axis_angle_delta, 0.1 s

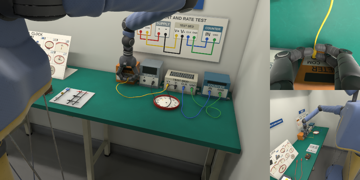R 766 -330 41, 4 0 -100, 7 100 0, 3, tips 0 -16 159, 15 9 159, -15 12 160. Base. Camera -487 -603 660, 87 15 -47, 19 -98 4

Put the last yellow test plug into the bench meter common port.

position: -0.2 0.1 -0.1; rotation: -0.28 -0.51 0.82 0.1; gripper: 0.0; thumb: 0.0 1.2 -0.8; index: 0.0 -0.7 -0.4; middle: 0.0 -0.9 -0.6
base: 0.0 0.0 0.0
